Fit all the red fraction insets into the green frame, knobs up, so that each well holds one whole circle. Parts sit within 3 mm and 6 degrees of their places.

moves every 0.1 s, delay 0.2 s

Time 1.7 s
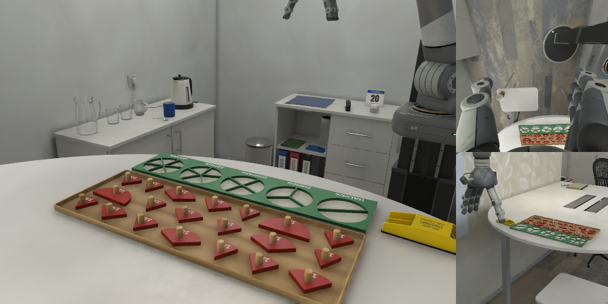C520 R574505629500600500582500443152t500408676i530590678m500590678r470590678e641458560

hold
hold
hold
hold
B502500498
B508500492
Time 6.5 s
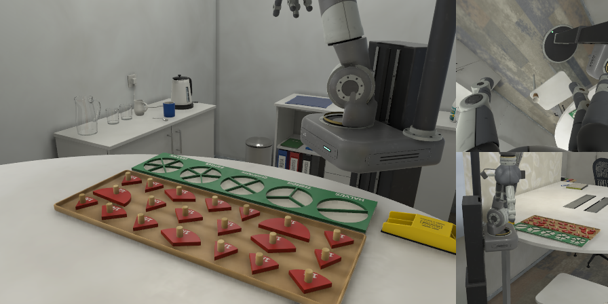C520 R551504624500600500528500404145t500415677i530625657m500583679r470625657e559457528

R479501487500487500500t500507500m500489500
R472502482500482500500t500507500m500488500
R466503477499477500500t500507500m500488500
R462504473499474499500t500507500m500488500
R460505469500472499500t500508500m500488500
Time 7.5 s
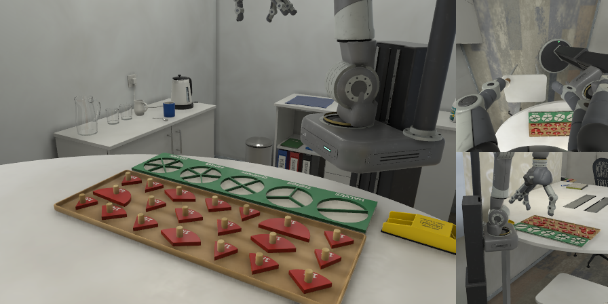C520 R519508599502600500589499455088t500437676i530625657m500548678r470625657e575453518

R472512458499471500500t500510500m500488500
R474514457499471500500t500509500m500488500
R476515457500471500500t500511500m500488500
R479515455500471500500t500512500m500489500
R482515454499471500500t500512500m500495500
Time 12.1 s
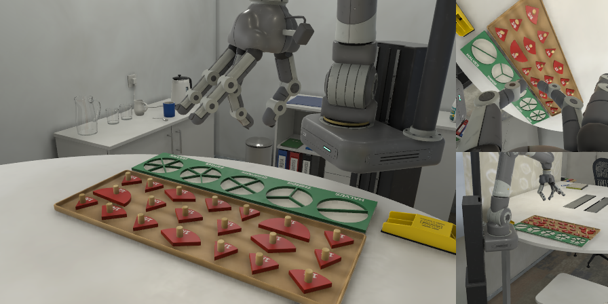C520 R512544402496600497417495445020t500477676i530625657m500521678r470625657e568457485

R500530448499474500500
R499567466498483500500
R499596484498492500500
R500582496
R500551501
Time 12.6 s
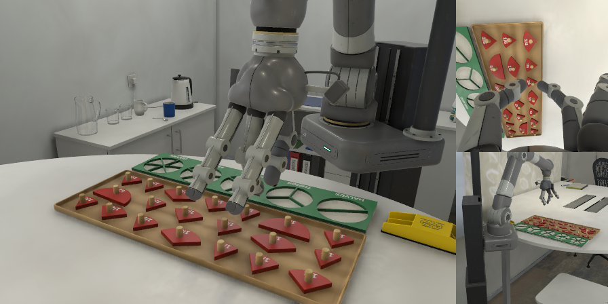C520 R512572379498600496445496417020t500477676i530625657m500521678r470625657e558468463

R500522502
R500506502
hold
hold
R498504501
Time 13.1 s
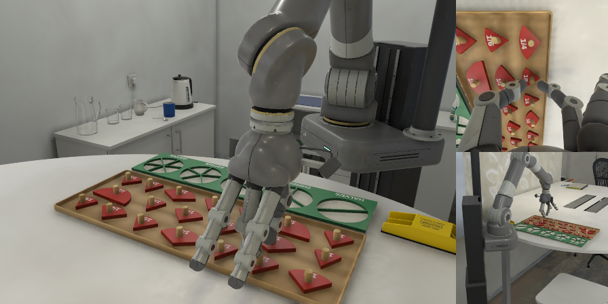C520 R513586379497600495445494417020t500477676i530625657m500521678r470625657e556471459

R497508502500500501500
R497511501t500501500i500499501m500498500r500499501
R499511501t500502500i500500499r500500499
R500508501t500501500i500499501r500499501
R500504500t500502500i500501499m500497500r500501499
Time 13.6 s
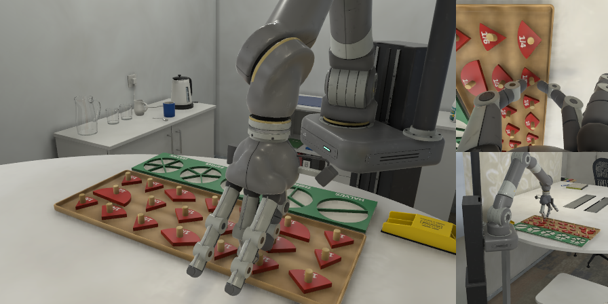C520 R512590379497600495445494417018t500478676i530624658m500520678r470624658e555472458

Rt500504500m500495500
hold
Rt500504500i500502498m500495500r500502498
R500500501t500504500m500495500
Rt500501500m500498499
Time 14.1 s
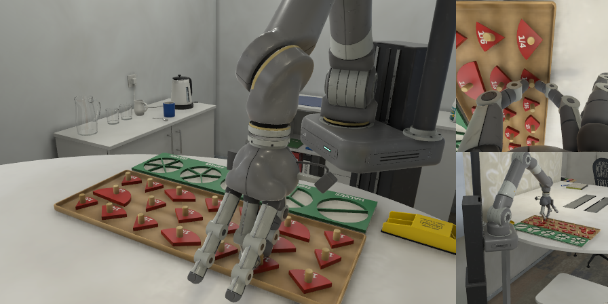C520 R512591379497600495445494417010t500482676i530623659m500515678r470623659e555472458

R500499500i500501499r500501499
R500495500i500500499r500500499
R500489501i500499500r500499500
R499481503500503500500
R497477507500508500500
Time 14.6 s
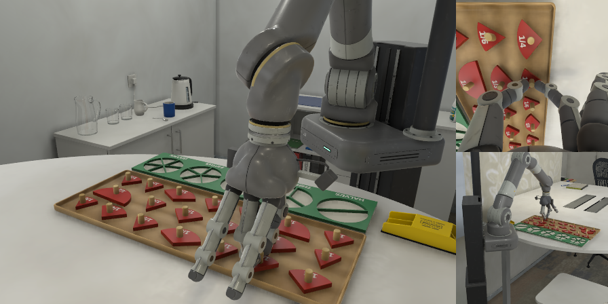C520 R512590379497600495445494417010t500482676i530620661m500515678r470620661e555472458

R493482518500519500500
R489490530500531500500
R486495536500539500500
R485498538500542500500
R485500538500543500500
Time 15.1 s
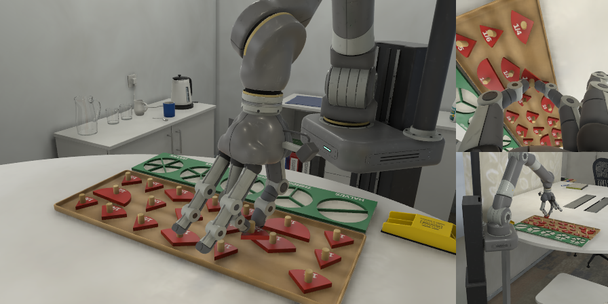C520 R508581389495600496418493442010t500482676i530616664m500515678r470616664e559467465

R485500539500543499500
R485500539500543499500e507495507
R485500539501543500500
R485500539501542500500
R484500539501542500500
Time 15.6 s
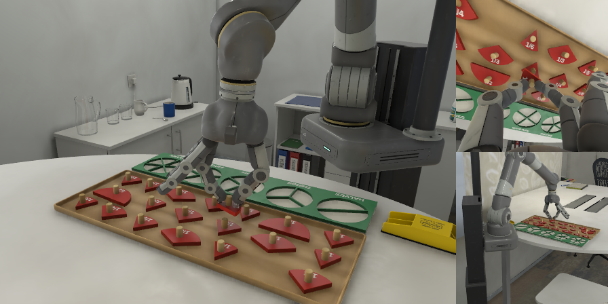C520 R499581411494600500403494523010t500482676i530616665m500515678r470616664e563463471

R484500539501543500500
R484500539501543500500
R485500539500543500500
R485500539500543500500
R484500540501542500500
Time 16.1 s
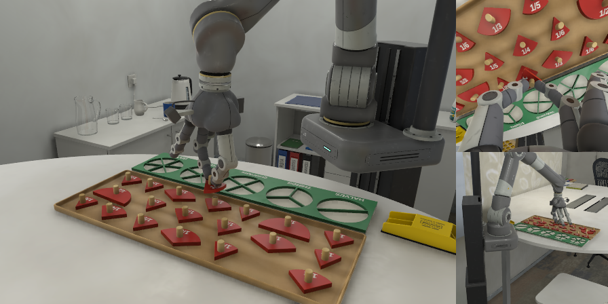C520 R490581435498600505460495592010t500482676i530616665m500515678r470616664e563461476

R484500539501542500500
R485500537501541500500
R487500534501537500500
R491503524501525500500
R495507512500513501500
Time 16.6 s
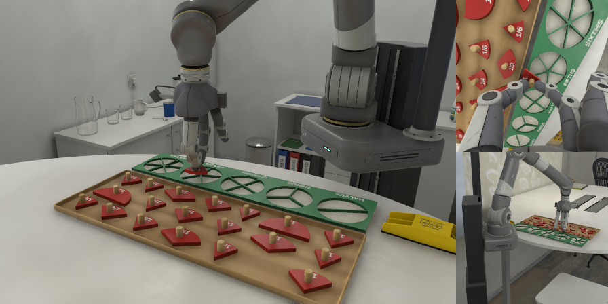C520 R481581457503600505538494592010t500482676i530616665m500515678r470616664e561461477

R498512504500505501500
R500514501
R500511500
R500506500
R500502500
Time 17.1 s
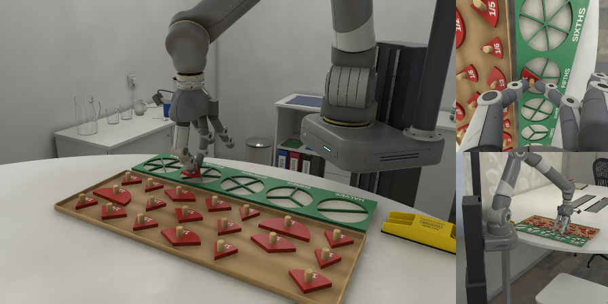C520 R480587460503600505549494587010t500482676i530616665m500515678r470616664e558462474

hold
hold
R500500499499500500500
R501500498498501500500
R501501499
R500501500499500499500
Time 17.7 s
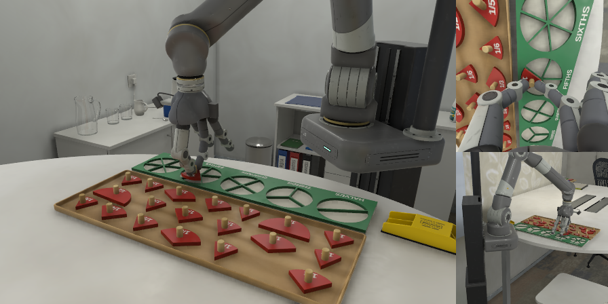C520 R480588459503600504549496587010t500482676i530616665m500515678r470616665e558463474

R500502500
R500503500
R500503500
R500504500
hold
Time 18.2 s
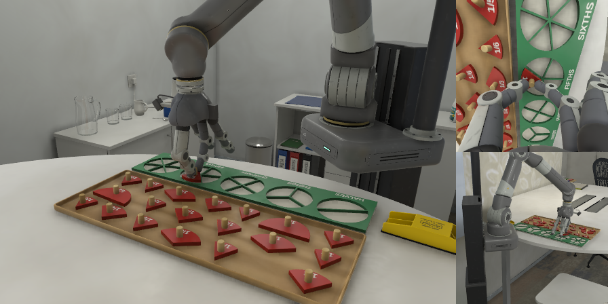C520 R480589459504600503549496587010t500482676i530616665m500515678r470616664e557463474

R500502501
hold
R500500500
hold
hold
Ri500505496m500499500r500505496
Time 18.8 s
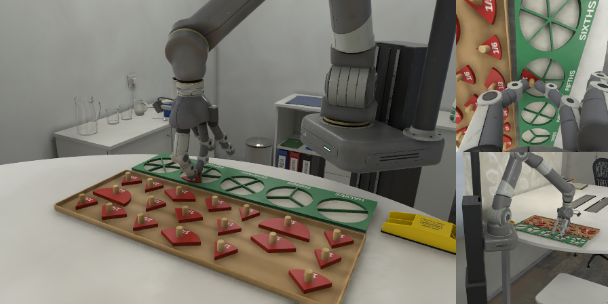C520 R480590459504600503549496587010t500482676i530616665m500515678r470616664e556463473

Ri500502499r500502499
Rt500499500i500500501m500501500r500500501
Rt500497500i500499501m500502500r500499501
Rt500496500m500504500
Rt500496500m500504500
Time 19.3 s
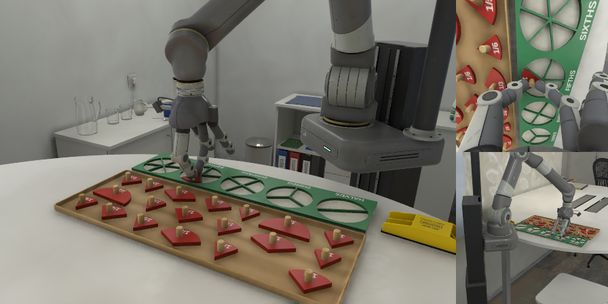C520 R480590459504600503549496587011t500481676i530616665m500515678r470616664e557463473

Ri500505496m500504500r500505496
Ri500507494r500507494
hold
R500497500r500505495
R500493500i500505496r500505496
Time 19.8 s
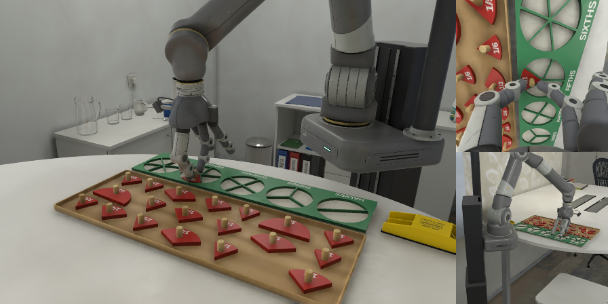C520 R480590459504600503549496587020t500477676i530618663m500520678r470619662e557463473

R500488499
R498485495i500505496
R493488482i500503497r500505496
R489494469501500500500
R486499460502499500500i500502498
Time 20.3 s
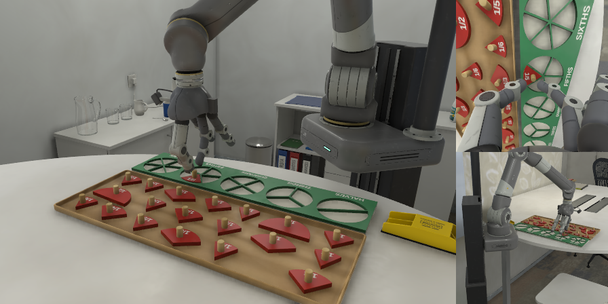C520 R479584456503600502549496587020t500477676i530623658m500521678r470622659e558463474

R486501460502499500500i500504496r500501499
R490504473501499501500i500504496
R495506488
R499505497i500504496
hold
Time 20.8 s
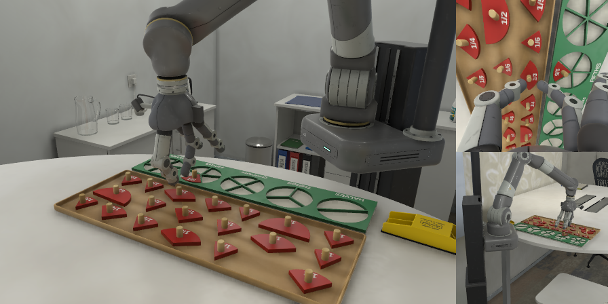C520 R473585439503600506548493587020t500477676i530622660m500521678r470625657e554470463

R500501500
hold
hold
hold
R500504500
R500508500t500501500i500503497m500499500
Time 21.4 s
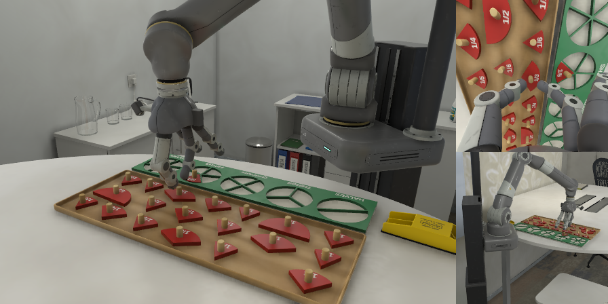C520 R473586439503600505548494587020t500477676i530622660m500521678r470625657e554470463

R500511500t500502499i500501499m500497499r500497502
R500511500t500501500i500503497m500499500r500499500
R500508500500501500500t500502499i500502498m500497499r500498502
R500504500t500503500i500504496m500497500r500502498
R500501501500500500500t500505500m500496500
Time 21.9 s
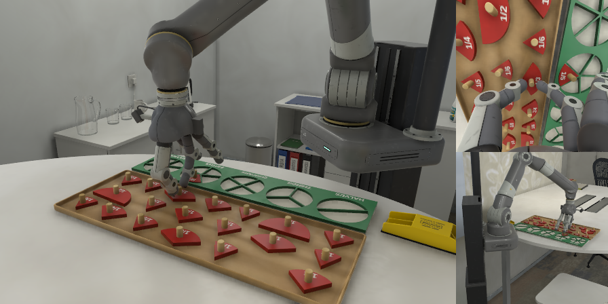C520 R473591439503600505549494587017t500478676i530620661m500519678r470623658e552472460

R500500501m500496500
Rt500504500m500496500
Rt500502500m500496500
Ri500504497m500498499r500499501
R500499500t500501499i500502498r500498502
R500495500i500501499r500497503
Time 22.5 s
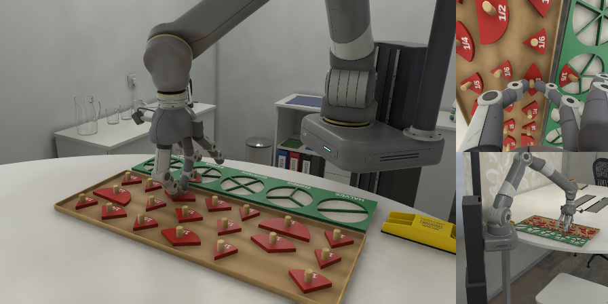C520 R473591439503600505549494587009t500482676i530620661m500515678r470624657e552472460

R500489500i500499501r500497503
R502481500500497500500i500496503m500497499r500496504
R505477500500492500500t500502500i500497503r500495504
R513482498500480500500
R521490497500468499500i500498501
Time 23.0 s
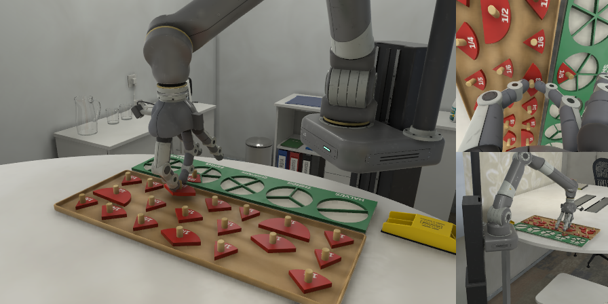C520 R473585439502600505545494589009t500482676i530619662m500515678r470620661e555468464

R526496497501460499500i500499500
R527499497501457500500
R528500496500457500500i500499500
R528500496500457500500
R528500497500456499500
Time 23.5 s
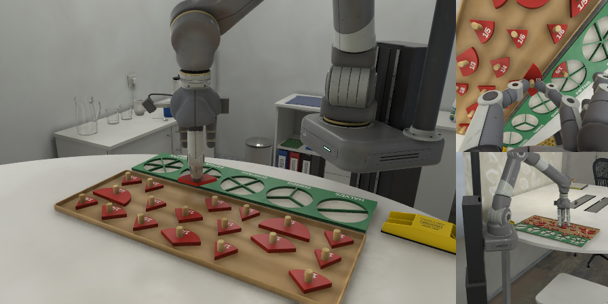C520 R486581437498600506478494597009t500483676i530617663m500515678r470617663e562461476

R528500497500456499500
R528499497500457499500
R528499497500457499500
R527500496500457500500
R527500497500457500500
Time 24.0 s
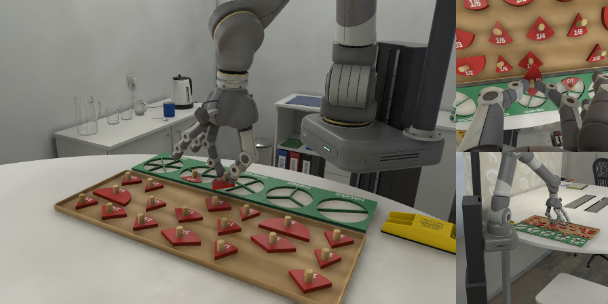C520 R502581435495600503412494547009t500483676i530616663m500515678r470617663e568456487

R528500497500456499500
R528500497500456499500
R528500497500457499500
R527500496500457499500
R526500497500458500500
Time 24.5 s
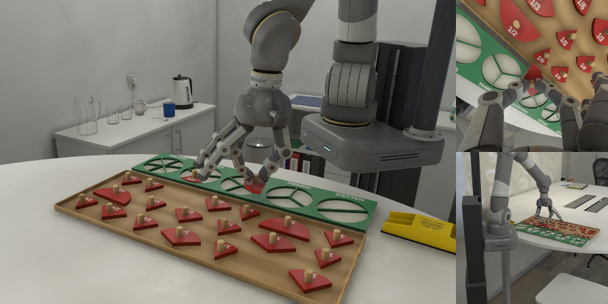C520 R516581433494600498404494472009t500483676i530616663m500515678r470617663e572454495

R524500497500462500500
R517503498500474499500
R508507499500487499500
R502512500500495499500
R500514500
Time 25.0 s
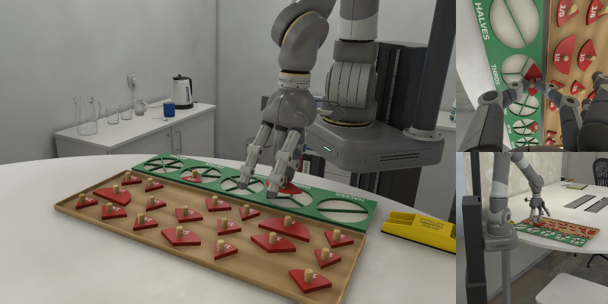C520 R529582432496600495447494416009t500483676i530616663m500515678r470617663e576453500

R500510500
R500506500
hold
hold
hold
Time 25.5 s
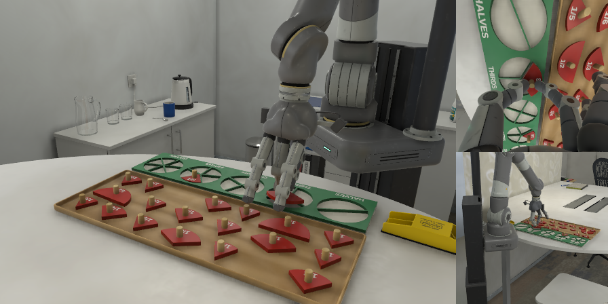C520 R530587431498600495451494413009t500483676i530616663m500515678r470617663e574454496

R500501500501499500500
R500502500502499500500
R500502500
R500503500
R500504500
R500505500
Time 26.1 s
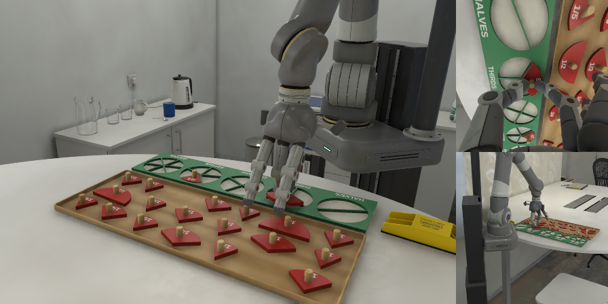C520 R530588431498600497451496413009t500483676i530616663m500515678r470617663e573454495

hold
R500502500
hold
hold
hold
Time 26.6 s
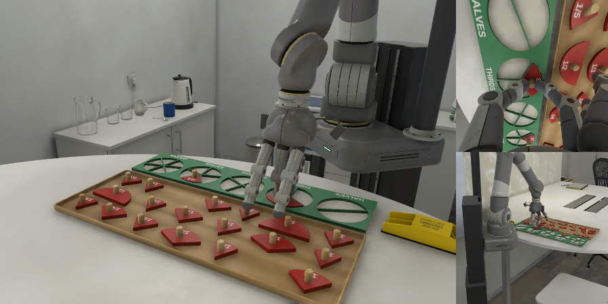C520 R530590431498600497451496413009t500483676i530616663m500515678r470617663e573454493

Rt500501500m500499500
Rt500501500m500499500
Rt500498500m500502500
Rt500497500m500503500
Rt500495500m500504500
Ri500501499r500501499
Ri500505497r500504497
Ri500506496m500502500r500506495
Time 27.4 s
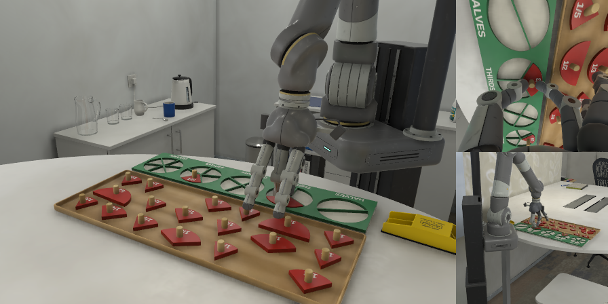C520 R530590431498600497451496413016t500479676i530616663m500518678r470617663e573454493

Ri500506496r500506495
Ri500504497
R500498500r500503498
R500495500i500501499
R500490500
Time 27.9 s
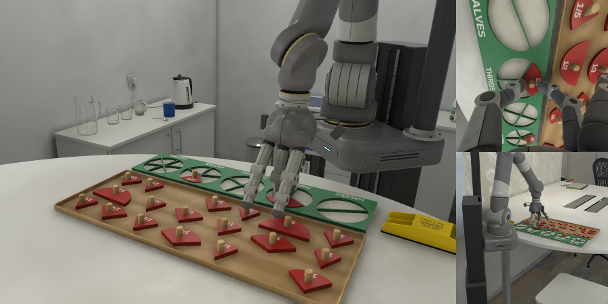C520 R530590431498600497451496413020t500477676i530624658m500521678r470623658e573454494

R500485498
R499485488i500502498
R498491471500500500500
R496497458499500500500e495506471
R496500452
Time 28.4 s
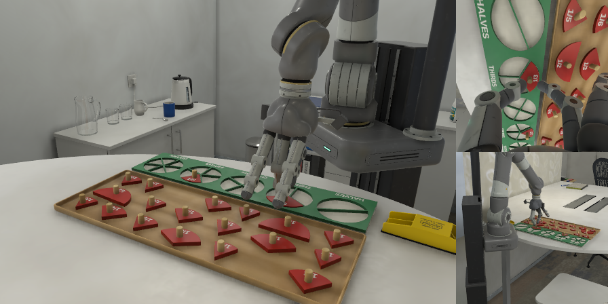C520 R529584428497600496451495413020t500477676i530623659m500521678r470625657e573454493

R497502461499500501500
R498505478
R499506492
R500504499
R500502500499500500500
